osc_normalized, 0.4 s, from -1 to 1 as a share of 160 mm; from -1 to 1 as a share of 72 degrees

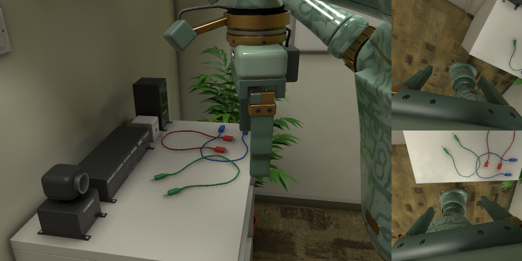R 388 -137 1105, 0 0 -100, 0 -100 0, 110. L 434 198 1089, 0 0 -100, 0 -100 0, 110. Base. Camera 488 591 1280, 4 -91 -41, -100 -2 -4

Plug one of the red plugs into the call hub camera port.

[0.008, -0.032, -0.071, -0.003, -0.009, -0.056, -0.75, 0.000, 0.000, 0.000, 0.000, 0.000, 0.000, -1.00, 0.000, 0.000, 0.000]
